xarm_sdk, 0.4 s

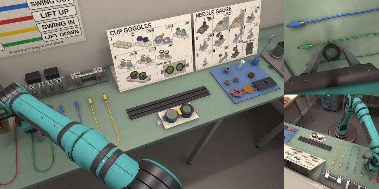R 661 458 23, 0 0 -100, -99 -12 0, 73. Camera 152 186 821, 56 -21 -80, -30 -95 3
arm.set_servo_cartesian([661.1, 458.3, 23.5, 179.9, -0.2, -83.3])
arm.set_gripper_position(565)

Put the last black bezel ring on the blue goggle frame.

arm.set_servo_cartesian([661.8, 458.3, 19.5, 180.2, 0.2, -83.3])
arm.set_gripper_position(372)
